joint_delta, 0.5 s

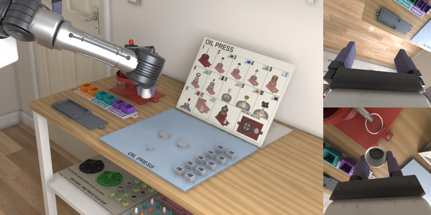R joints 44 59 -64 96 63 -59 8, 531 -361 72, 30 15 -94, 46 -89 0, 43. L joints 98 13 -81 113 101 -97 94, 378 -30 387, 0 0 -100, -12 -99 0, 94. Torso joints 461. Base. Camera -989 -1202 837, 80 41 -44, 46 -89 1

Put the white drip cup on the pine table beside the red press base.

R512432473454472510497498 L499500499500498501500500 T501 B500500500
